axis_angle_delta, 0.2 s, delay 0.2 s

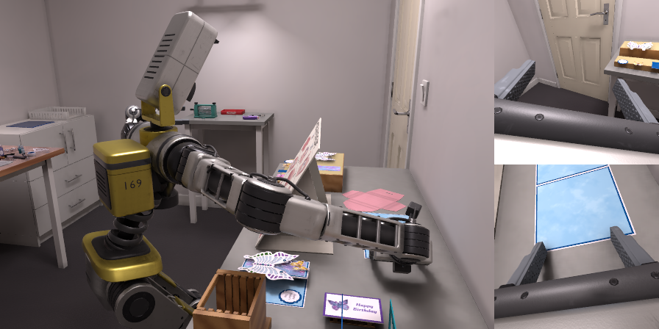R 398 -518 15, 58 57 -58, 70 -71 0, 90. L 349 536 220, 96 -26 -7, -27 -90 -34, 110. Base. Camera -339 -1056 488, 51 81 -28, 84 -54 -2

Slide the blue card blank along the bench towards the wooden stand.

right position: 1.1 1.1 -0.2; rotation: -0.13 -0.90 -0.42 0.2; gripper: 9.0
left position: 0.1 0.1 0.0; rotation: -0.55 0.83 -0.06 0.1
base: 0.0 0.0 0.0
